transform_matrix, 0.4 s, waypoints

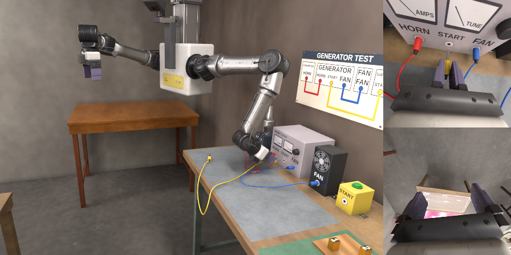R 564 93 379, 0 0 -100, 0 100 0, 94. L 1 646 51, -77 29 -57, 35 94 0, 13. Base. Camera 922 1263 527, -58 -75 -31, -79 61 2
right matrix: -1.000 0.000 0.000 0.564 0.000 1.000 0.000 0.093 0.000 0.000 -1.000 0.379; gripper: 0.094
left matrix: -0.537 0.354 -0.766 0.001 0.203 0.935 0.290 0.646 0.819 0.000 -0.574 0.051; gripper: 0.013
base: 0.000 0.000 0.000

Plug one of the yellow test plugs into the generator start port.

left matrix: -0.537 0.354 -0.766 -0.013 0.203 0.935 0.290 0.651 0.819 0.000 -0.574 0.052; gripper: 0.000
base: 0.000 0.000 0.001
